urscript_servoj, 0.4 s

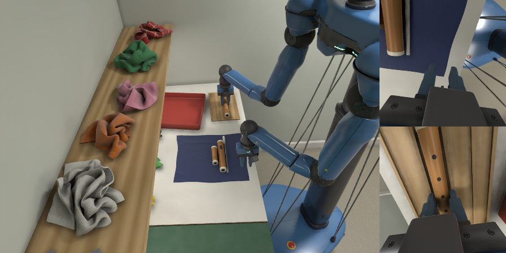R joints 60 8 91 0 -99 -141, 284 -567 787, 0 0 -100, 99 -15 0, 28. L joints -48 0 107 0 -107 -52, 318 -47 827, 0 0 -100, -99 16 0, 28. Torso joints 689. Base. Camera 630 750 1855, -6 -73 -68, -98 16 -8
servoj([1.0444, 0.1398, 1.5825, -0.0008, -1.7260, -2.4628]) # right
rq_move(180) # right
servoj([-0.8359, 0.0074, 1.8671, -0.0010, -1.8725, -0.8992]) # left
rq_move(180) # left
set_torso([0.689])
set_base([0.000, 0.000, 0.0000])

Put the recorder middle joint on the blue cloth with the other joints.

servoj([1.0407, 0.1379, 1.6216, -0.0004, -1.7624, -2.4593]) # right
rq_move(193) # right
servoj([-0.8357, 0.0059, 1.8622, -0.0009, -1.8660, -0.8994]) # left
